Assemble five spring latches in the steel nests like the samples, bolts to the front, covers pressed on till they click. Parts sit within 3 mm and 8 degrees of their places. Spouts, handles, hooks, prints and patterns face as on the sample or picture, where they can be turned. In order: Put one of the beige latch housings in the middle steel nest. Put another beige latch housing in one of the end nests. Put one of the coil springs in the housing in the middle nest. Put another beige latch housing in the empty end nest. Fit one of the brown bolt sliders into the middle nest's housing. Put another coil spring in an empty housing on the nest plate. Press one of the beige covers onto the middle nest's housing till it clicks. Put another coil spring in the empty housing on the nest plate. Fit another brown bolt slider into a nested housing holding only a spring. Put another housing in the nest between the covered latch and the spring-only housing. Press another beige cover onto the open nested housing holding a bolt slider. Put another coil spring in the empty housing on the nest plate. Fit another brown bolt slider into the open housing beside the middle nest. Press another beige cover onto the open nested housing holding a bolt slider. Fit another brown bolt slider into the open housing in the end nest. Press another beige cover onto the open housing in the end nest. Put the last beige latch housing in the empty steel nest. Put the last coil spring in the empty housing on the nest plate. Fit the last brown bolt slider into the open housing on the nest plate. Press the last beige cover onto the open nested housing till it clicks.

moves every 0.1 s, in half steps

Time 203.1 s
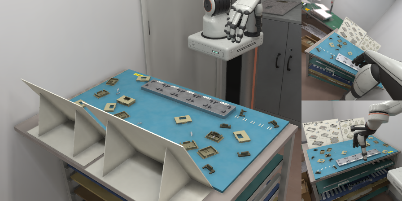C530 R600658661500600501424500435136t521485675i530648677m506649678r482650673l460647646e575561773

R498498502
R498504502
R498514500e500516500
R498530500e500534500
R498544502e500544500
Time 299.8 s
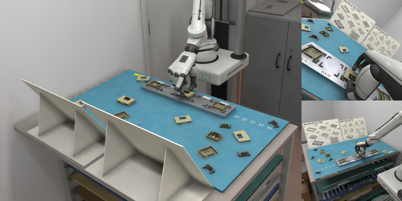C530 R527719639500600491436493424025t524535655i523599657m509564589r486561580l469559573e560587748

R498504500
hold
R500500502
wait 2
R500502500
R500504502
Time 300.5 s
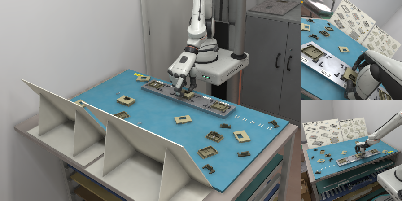C530 R527719639500600491436493424025t524535655i523599657m509564589r486561580l469559573e560587747

R500506502
R500510502
R502512502
R502514502
R502518502
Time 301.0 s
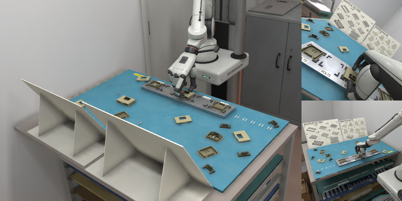C530 R527720639500600490436493424025t524535654i523599657m509564589r486561580l469559573e559587747

R502520502
hold
hold
R503516504t501514497i502486496
R501514504t501505499i501495499
R500512502t500499500i500501500
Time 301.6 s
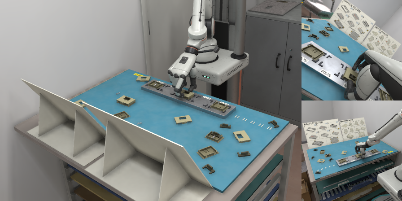C530 R527720639500600490436492424025t524535653i524599656m509564589r486561580l469559573e559587746

R500508502t500498500
R500504502t499497501i499502501
R500500502t498498502i499502502
R500494500t498498504i499503503
R500488500t499498503i499502503
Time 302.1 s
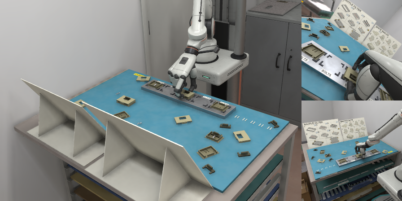C530 R527720639500600491436493424031t522531656i523602658m509564589r486561580l469559573e559587746

R500486502t501499502m500499503r500499502l500499502
R498482502t501500501m500499508r500497505l501497504
R498464500t500500501m500499508r500495506l501497508
R498448498m500500509r500498508l501499505
R488446492502494500500m500499507l501500503
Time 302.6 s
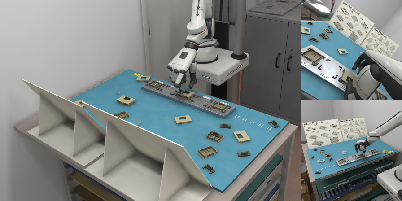C530 R527712639500600491436493424031t522530658i522603660m509563599r486557587l469556580e561587753

R477456484502490500500t501503497i501497497m500499507r500501506l501499505
R467474475502486500500t502509497i502492497
R462488470502482500500t502511497i502489498r500500503
R462496470502482500500t501508499i501490500
R463498472500484502500i500494500
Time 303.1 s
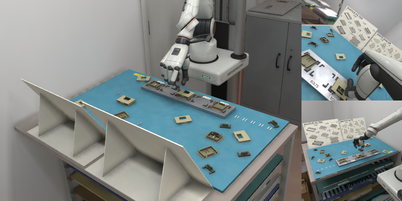C530 R519706632502600493447495416015t524541655i525592657m509562606r486557594l470555585e560587749

R465498476500486502500i500495500
R465498476500486500500
R465498476500486500500t500502500
R465498474500486502500t500503500
R465498472500484502500t500500499i500499499
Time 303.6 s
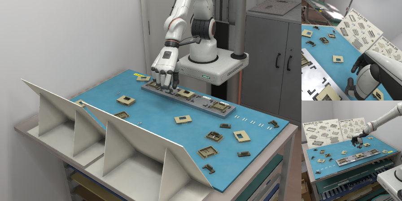C530 R509706625502600495458496409009t525544655i525588657m509562606r486557594l470555585e556587738

R460500468500482502500t500502499i501496498m500500498r500500498l500500498
R451500462500478502500t500500499i500499500m500500499r500500499l501500500
R441500453500474502500t500503499i500498499m500500499r500500499l501500499
R427506440500468502500t500501501i500502501m500500501r500500501l500500501
R414514427502462502500t500501501i500501500l500500501
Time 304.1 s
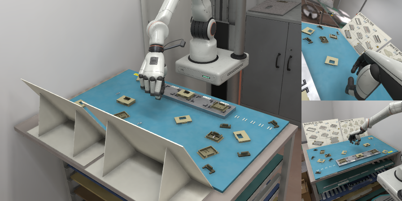C530 R495707612502600497480498402006t525546654i525586656m509561604r486557593l470555584e544591722

R412528428502460502500
R417538431500462502500
R422544438498466502500
R432546445498470502500
R449538460498478502500
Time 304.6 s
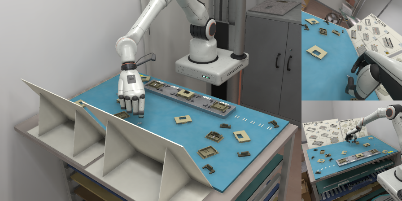C530 R473717594501600501515501401007t525546655i525587656m509562605r486557594l470555585e522610699

R472522478498488502500
R488506492
hold
R500500502498500502500
hold
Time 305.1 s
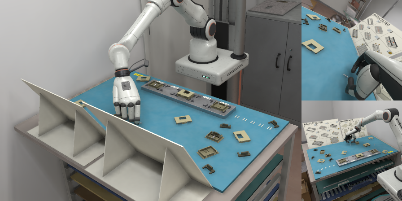C530 R469720591500600500520500402007t525546655i525587656m509562605r486557594l470555585e518616695

R500498502
R503498504
R507500505500498500500
R513508506500496500500
R517516507500494500500
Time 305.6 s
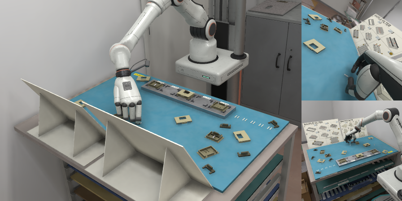C530 R469721591500600500521500402007t525546655i525587656m509562605r486557594l470555585e518615695

R515520507500494500500
R509516507
R503512504t500505500i500495500
R500506502
Rt500504500i501495500
